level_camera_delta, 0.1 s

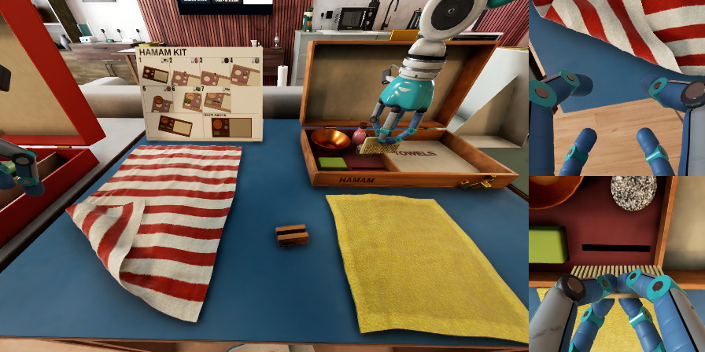R 279 207 363, 0 100 0, 71 0 -70, 6, tips 0 -8 123, 8 0 122, 0 12 122, -12 0 122. L -312 153 130, 0 100 0, 85 0 53, 55, tips 0 34 123, 34 0 123, 0 -34 123, -34 0 123. Base. Head -14 42. Camera 323, 0 67 74, 100 0 0

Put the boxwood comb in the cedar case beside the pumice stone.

R500502500500501500494t500512493i483500489m500482490r518500490 L500500500500500500501t500500500i500500500m500501500r500500500
